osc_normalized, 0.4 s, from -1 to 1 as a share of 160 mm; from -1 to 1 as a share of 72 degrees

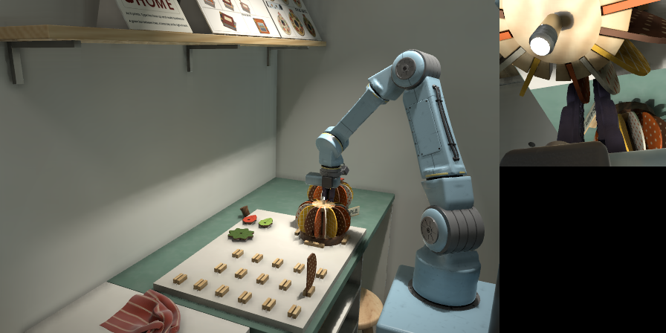R 421 -191 114, 0 -1 -100, 100 2 0, 10. Base. Camera 47 1084 581, 45 -86 -26, -89 -46 0

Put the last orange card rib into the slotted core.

[-0.013, -0.001, 0.008, 0.000, 0.000, 0.000, 0.75, 0.000, 0.000, 0.000]
